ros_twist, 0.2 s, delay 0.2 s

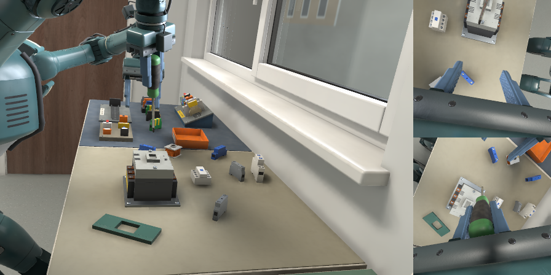R 403 3 268, 10 26 -96, 64 72 26, 29. L 385 144 175, 3 -46 -89, -100 -8 1, 68. Base. Camera 377 -850 402, 19 94 -29, 98 -16 12

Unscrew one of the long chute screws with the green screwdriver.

right_twist: {linear: {x: 0.016, y: 0.021, z: -0.030}, angular: {x: -0.42, y: 0.25, z: -0.72}}
right_gripper: {position: 0.000}
left_twist: {linear: {x: 0.000, y: 0.000, z: 0.000}, angular: {x: 0.00, y: 0.00, z: 0.00}}
left_gripper: {position: 0.068}
cmd_vel: {linear: {x: 0.000, y: 0.000}, angular: {z: 0.00}}
